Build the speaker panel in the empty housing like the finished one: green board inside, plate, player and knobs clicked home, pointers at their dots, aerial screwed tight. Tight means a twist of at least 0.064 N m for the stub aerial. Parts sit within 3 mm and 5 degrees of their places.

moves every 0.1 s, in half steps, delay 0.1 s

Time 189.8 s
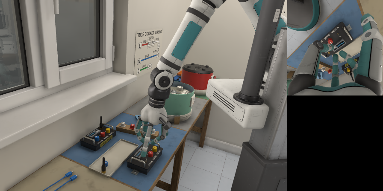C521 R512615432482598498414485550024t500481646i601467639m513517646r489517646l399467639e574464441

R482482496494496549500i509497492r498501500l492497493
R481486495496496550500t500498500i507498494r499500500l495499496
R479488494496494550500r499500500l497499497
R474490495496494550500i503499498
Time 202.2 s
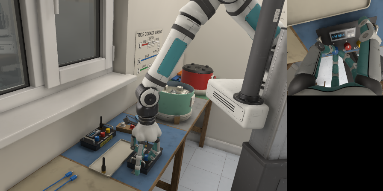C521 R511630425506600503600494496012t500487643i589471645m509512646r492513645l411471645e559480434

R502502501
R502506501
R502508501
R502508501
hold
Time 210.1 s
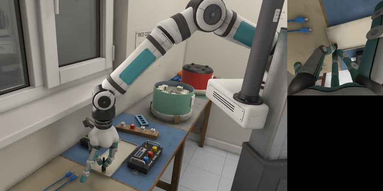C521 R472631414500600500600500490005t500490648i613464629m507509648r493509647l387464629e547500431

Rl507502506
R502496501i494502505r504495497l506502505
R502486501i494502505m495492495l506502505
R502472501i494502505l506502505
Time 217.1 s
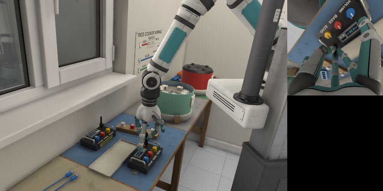C521 R511624449500600500430500571003t500491647i589471645m507508648r494508647l411471645e563473449

R502500501500606500500t501513493
R502500501500606500500t501513493
R502500501500606500500t502513493m490491493
R502500501500606500500t502513493
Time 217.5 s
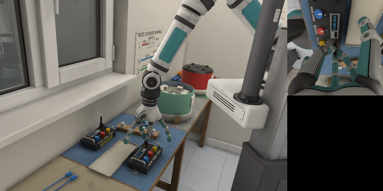C521 R511624449500600500502500600004t500491648i589471645m507508648r494508647l411471645e563473449

R502500501500606500500t502513493
R502500501500606500500t502513492
R502500501500606500500t502513492
R502500501500606500500t502513492
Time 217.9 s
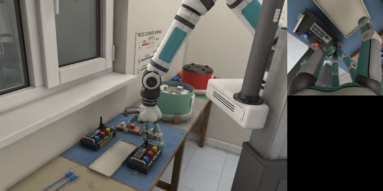C521 R511624449500600499573500569003t500491648i589471645m507508648r494508647l411471645e563473449

R502500501501604498500t502512493m491491493
R502500501501578498500t501506497m496496497r502496498
R502500501502536501500t500501500m501500500r501500500
Rt500499500r500501500
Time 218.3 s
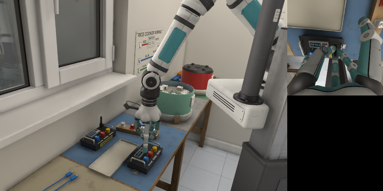C521 R511624449500600500598500520005t500490648i589471645m507508648r494509647l411471645e563473449

R502500501500498500500m500501500
R502500501500470500500t500499499m500501499r499501499
R502500501500428500500t500499499m501502499
R502498501500402500500t500495499i503499499m503505499r497504499l497499499
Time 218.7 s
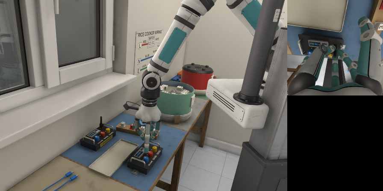C521 R511624449500600500590500544008t500488648i589471645m508509647r493510647l411471645e563473449

R502498501500396500500t500495499i512496494m502504500l488496493
R503498500500394500500t500497499i513496492m501502500r499502500l487496492
R503498500500394500500i515495489l487496492
R500498500500394500500t500501500i512496491l489497493
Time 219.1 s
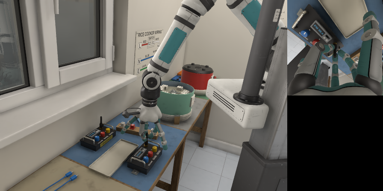C521 R511624449500600500532500595016t500484646i602467637m510513647r491513646l398467638e563473449

R502498501498394499500l491497493
R503498500498396499500i505498496l494498494
R502500501499396502500i502499498
R500500500499394502500
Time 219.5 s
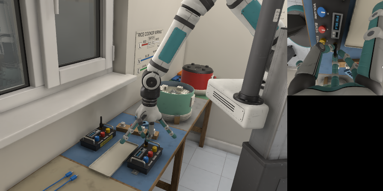C521 R511624449500600500455500589015t500485647i612463630m510513647r491513646l392465633e563473449

R503498500500394500500i501500499l494498494
R503498500500394500500
R502498501500394500500
R502498501500396500500l496499496
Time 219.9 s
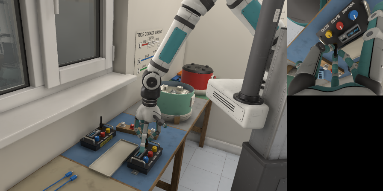C521 R511624449500600500404500530015t500485647i611464631m510513647r491513646l390464632e563473449

R503498500500396500500i502499498l496499496
R501498498500394500500
R500498500500394500500
R502500501500394500500
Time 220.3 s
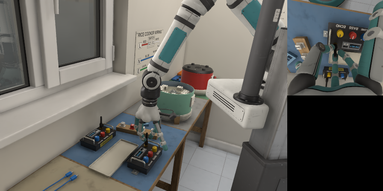C521 R511624449500600500412500453015t500485647i613463629m510513647r491513646l389464631e563473449

R502500501500394500500
R503498500500396500500
R503498500500396500500
R503498500500394500500
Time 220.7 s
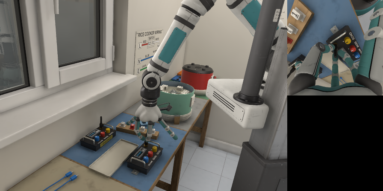C521 R511624449500600500472500404015t500485647i613463629m510513647r491513646l389464631e563473449

R502498501500394500500
R502498501500394500500
R502498501499394502500
R501498498499396502500
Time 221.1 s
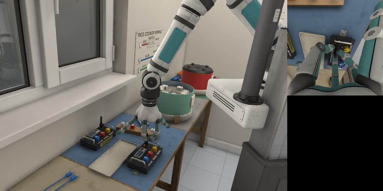C521 R511624449500600500549500413015t500485647i613463629m510513647r491513646l389464631e563473449

R503498500500396500500t500503500m498497499r501498500l498499498
R503500500500394500500t500505500m496495499r502496500
R502500501500408500500t500505500m497496500r502496500
R502498501500448500500t500505500m497496500r503496500
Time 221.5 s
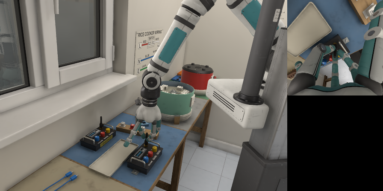C521 R511624449500600500595500470008t500489647i613463629m507509647r492510647l389464631e563473449

Rt500499500m497496500r503496500
R503498500500498500500t500502499m499499499r501499499
Rt500507496i499501501m497496497r503497497l500500499
R500500500500514500500t500512494i496502504m495494495r505494495l503501502
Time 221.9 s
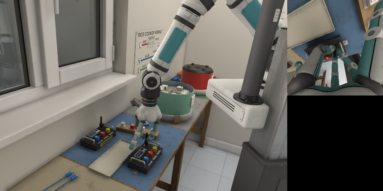C521 R511624449500600500597500476005t500490647i612464630m506508647r493509647l390465632e563473449

R500500500500554500500t500512493i493503507m494492494r506492494l506502505
R503498500500588500500t500509494i492502507m495493495r505493495l505502504
R503498500502602501500t500508496i493502506m495495496r504494496l504501503
R503498500502606501500t500510494i494502504m494494495r504493495
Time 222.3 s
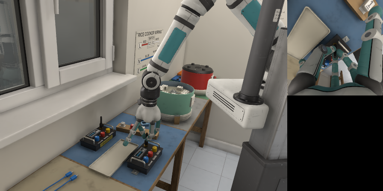C521 R511624449500600500571500429004t500490646i604466637m507507647r494509646l399468640e563473449

R502498501500606500500t500511494m493493494r505492495
R502498501500606500500i497501502l500500499
R500498500500606500500i494502503
R501498498500606500500t500510494
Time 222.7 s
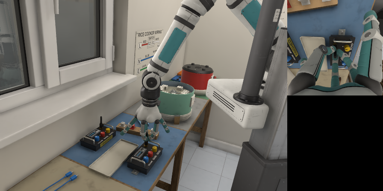C521 R511624449500600500499500400004t500491646i598468641m507508646r494509646l403469642e563474449

R502498501500606500500
R502498501502606501500i495502503
R502498501502606501500
R500498500500606500500
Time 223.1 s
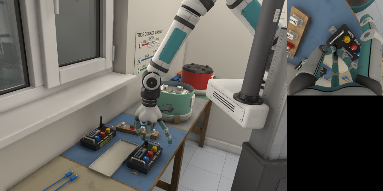C521 R511624449500600501427500431004t500491646i592471644m507508647r494509646l405469643e563473449

R502498501500606500500
R502498501500604500500
R502498501499604502500
R502498501500606500500i499500500m492493494r503491495
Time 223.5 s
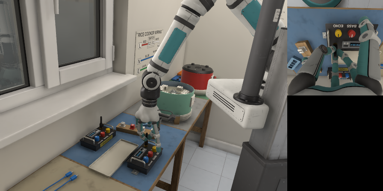C521 R511624449500600500400500503004t500491646i590471645m507508646r494509646l405469643e563474449

R502498501500606500500
R502498501500606500500
R502498501500606500500
R502498501500606500500
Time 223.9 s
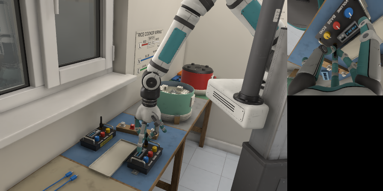C521 R511624449500600500433500574004t500491646i589471645m507508646r494509646l405469643e563474449

R502498501502606501500
R503498502502606501500
R503498502500606500500
R503498502500606500500
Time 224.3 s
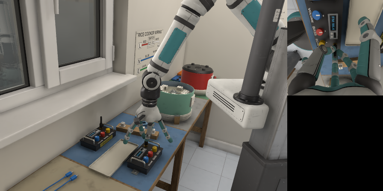C521 R511624449500600500506500600004t500490647i589471645m507507646r494508646l405469643e563474449

R503498502500604500500
R503498500500604500500
R503498500500606500500
R503498500500606500500
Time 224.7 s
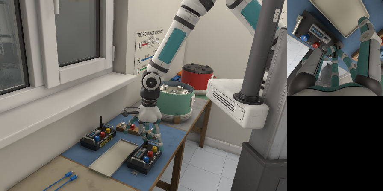C521 R511624449500600500581500558004t500490647i589471645m506507646r493508646l405469643e563474449

R503498500500602500500t501509495m493495496r503493496l496499497
R503498500500570500500t500504498m497498498r501497498l498499499
R503498500500530500500t500499500m501500500r500501500l499500500
hold
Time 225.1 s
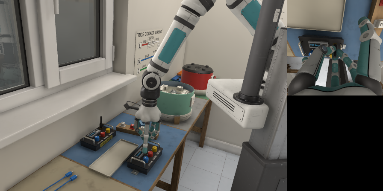C521 R511624449500600500598500520006t500490647i589471645m507508647r493509647l405469643e563474449

R502498501500496500500m500501500r499500500
R502498501500462500500t500499500r499500500
R502498501500420500500t500497500i504499498m501503500r498502500l497499498
R503498500500398500500t500496499r498503499
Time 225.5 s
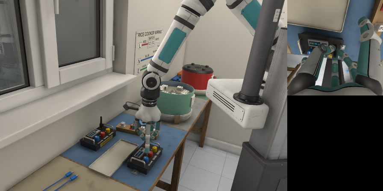C521 R511624449500600500588500547009t500487647i590471645m508509647r492510647l404469643e563474449

R503498500500394500500i505498498r499502500l497499498
R503498500500396500500t500499500i511496493l492497494
R500498500500396500500i513496492m500501500l491497493
R500500500499394502500i513496491l492497494
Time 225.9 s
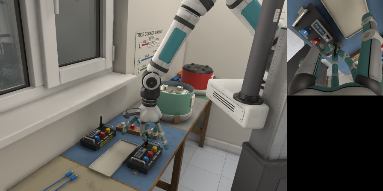C521 R511624449500600500528500596014t500485647i601467639m509511647r491512647l397467637e563474449

R502500501499394502500i510497492l492497493
R503498502500394500500i506498495l494498494
R503498500500394500500l495499496
R501498498500396500500i504499496l497499497
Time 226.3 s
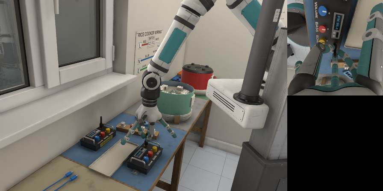C521 R511624449500600500451500587014t500485647i611464631m509512647r491512647l389464631e563474449

R502498501500396500500i502499498
R502498501500394500500
R503498500500394500500
R501498498500394500500
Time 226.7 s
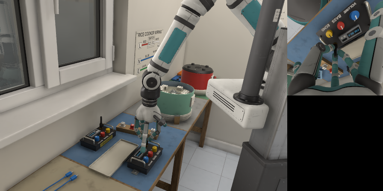C521 R511624449500600500403500526014t500485647i613463629m509512647r491512647l387463629e563473449

R500498500500394500500
R502500501500396500500
R502500501500396500500
R503498500500394500500
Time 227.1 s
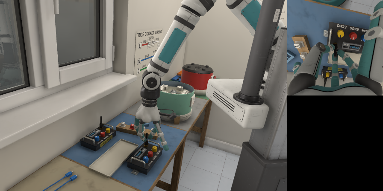C521 R511624449500600500414500449014t500485647i613463629m509512647r491512647l387463629e563474449

R503498500500394500500
R503498500500394500500
R502498501500394500500
R502498501500396500500
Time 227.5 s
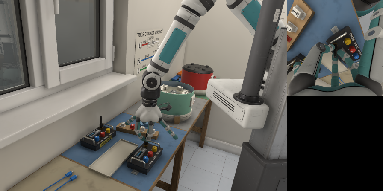C521 R511624449500600500476500403014t500485647i613463629m509512647r491512647l387463629e563474449

R502498501500396500500
R503498500500394500500
R503498500500394500500
R501498498500394500500
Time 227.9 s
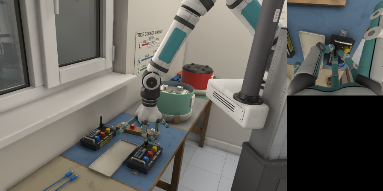C521 R511624449500600500553500415014t500485647i613463629m509512647r491512647l387463629e563473449

R500500500500394500500t500504500m498497500r502497500
R502500501499396502500t500505500m497496500r503496500
R502498501499416502500t500505500m497496500r503496500
R503498500500456500500t500505500m496495500r504496500
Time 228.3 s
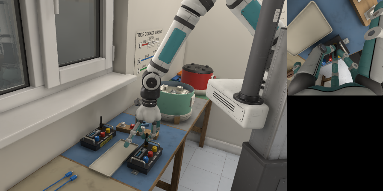C521 R511624449500600500596500472007t500489647i613463629m507509647r492509647l387463629e563474449

R503498500t500502499m498498499r502498499
Rt500506496i499500501m496495496r504496496l502501502
Rt500510493i496502504m494493493r506493494l505502505
Rt500512492i493502506m494492493r507492493l506502505
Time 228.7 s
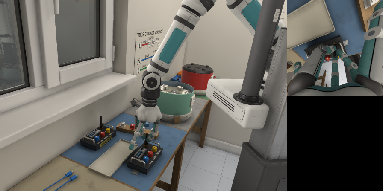C521 R511624449500600500597500478004t500490647i612464630m506508647r493508647l389464631e563474449

R502498501500504500500t500511493i493502506r506493494l506502505
R502496501500540500500i493502505l506502505
R503496500500582500500t500510494i494502505m495492495l506502505
R503496500500602500500i494502504r506492495l506502504
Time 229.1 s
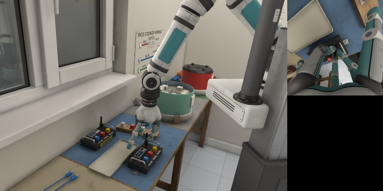C521 R511625449500600500586500449004t500491646i603466637m506508646r494509646l396466637e563474449

R502496501500604500500i494502504m494493495l506502504
R502496501500604500500i497501502r505492495l506502504
R503498500500606500500m493492494l507502504
R503498500502606501500
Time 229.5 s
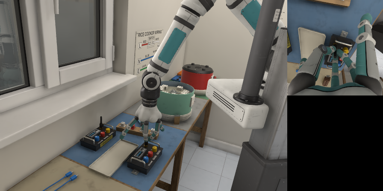C521 R511625449500600500524500403004t500491646i595469643m507508647r494509646l404469642e563474449

R502496501500606500500
R502496501500606500500l503501502
R502498501500606500500
R502498501500606500500
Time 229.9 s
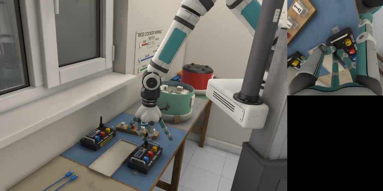C521 R511625449500600500439500420004t500491646i596469642m507508647r494509646l408470645e563474449

R502496501500606500500
R502496501500606500500r504491495l499500499
R502498501500606500500
R502498501500604500500
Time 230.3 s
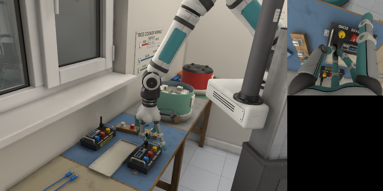C521 R511625449500600500402500478004t500491646i596469642m507508647r495509646l408470644e563474449

R502496501500604500500m492493494r503491495l502500501
R502496501500606500500
R502498501500606500500
R502498501500606500500
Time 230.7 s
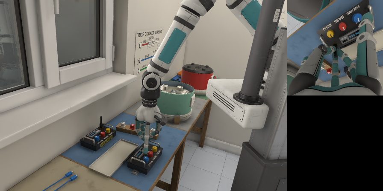C521 R511625449500600500416500554004t500490646i596469642m507508646r494508646l410470645e563474449

R502496501500606500500
R502496501500606500500
R502498501500606500500
R502498501500606500500
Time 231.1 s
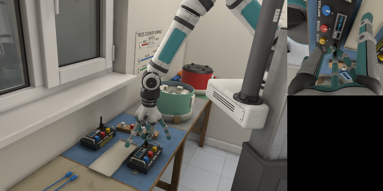C521 R511625449500600500480500598004t500490646i597468642m507508646r494508646l410470645e563474449

R502496501500606500500
R502496501500604500500
R502498501502604501500
R503498500502606501500
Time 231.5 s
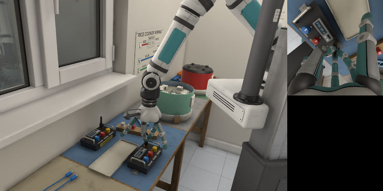C521 R511625449500600500556500583004t500490646i597468642m506508646r494508646l410470645e563474449

R503496500500606500500
R502496501500606500500
R502498501500582500500t500505497i502500499m496497497r502496497
R503496500500540500500t500501500i501500500m501500500r501500500
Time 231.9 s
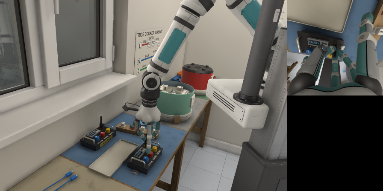C521 R511625449500600500597500525004t500490646i597469642m506508646r493508646l410470645e563474449

Rt500499500r500501500
Rm500501500
R502498501500476500500t500499499i499500500m500501499r499500499
R502498501500434500500i500499500r499501499l498500499
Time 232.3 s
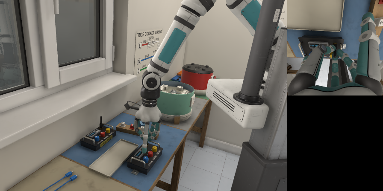C521 R511625449500600500596500527008t500488647i597469642m507509646r493510647l410470645e563474449

R502500501500406500500t500497500i501499499m502502500r498502500
R503500500500400500500t500498500
R503498500500398500500i503499498l494498497
R503498500500398500500i506498496m500501500r500501500l487496492
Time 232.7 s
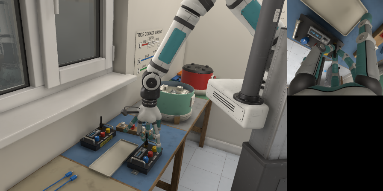C521 R511625449500600500554500584012t500486646i595469643m509511646r491511647l407470644e563474449

R502498501500398500500i511497492m500501500l487496492
R502498501500396500500t500499500l489496492
R500498500500394500500i510497491l491497493
R501498498498392499500i510497492l496498496
